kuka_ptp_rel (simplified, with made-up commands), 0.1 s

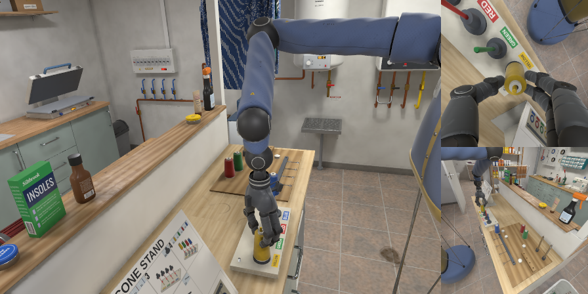R joints 96 13 -118 116 -63 -7 51, 565 47 975, 0 0 -100, -76 64 0, 36, tips 0 -30 177, 15 29 178, -15 28 179. Torso joints 886. Base. Camera 376 784 1600, 35 -85 -39, -94 -35 -7

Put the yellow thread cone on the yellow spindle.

GRIP(45.3)
SET_thumb({thumb_x 0.0, thumb_y -3.1, thumb_z 0.1})
SET_index({index_x 0.0, index_y 2.8, index_z 0.1})
SET_middle({middle_x 0.0, middle_y 3.7, middle_z 0.1})
